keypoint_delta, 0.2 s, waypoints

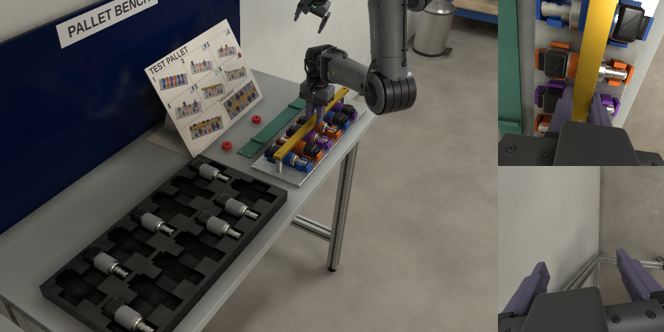R 231 799 1887, -17 90 39, 87 33 -37, 94. L 203 873 1324, 1 100 1, 83 0 -55, 24. Base. Camera 948, 0 63 78, 100 0 0

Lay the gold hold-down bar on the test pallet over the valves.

L500505500480500513520500487 B500500500
